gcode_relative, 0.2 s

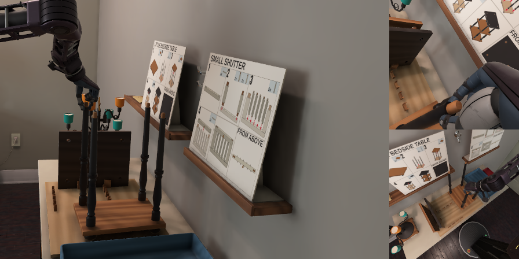R 446 -7 416, 0 1 -100, 87 49 0, 5, tips 12 28 104, 13 54 105, 5 36 60, -8 33 54, -18 33 48. Base. Camera 271 -1473 707, 36 91 -23, 93 -35 9

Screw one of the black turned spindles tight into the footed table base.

G91 G1 X0.0 Y0.2 Z0.4 A0.0 B0.2 C-18.3 S0.0
M100 (thumb) -0.2 1.1 0.5
M100 (index) 0.1 -1.4 -0.4
M100 (middle) 0.1 0.1 -1.8
M100 (ring) 0.0 0.1 -1.4
M100 (little) 0.6 1.0 -1.4
